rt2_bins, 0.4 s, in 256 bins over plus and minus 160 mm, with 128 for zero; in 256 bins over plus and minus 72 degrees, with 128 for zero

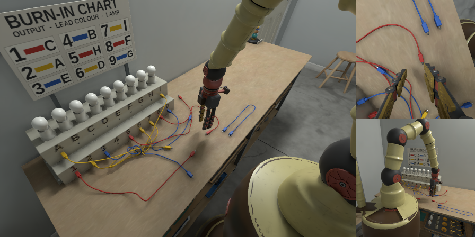R 401 -319 79, 1 1 -100, -75 67 -1, 44. Base. Camera 279 290 688, 28 -66 -70, -91 -41 2

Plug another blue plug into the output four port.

0 66 80 126 127 128 158 171 128 128 128
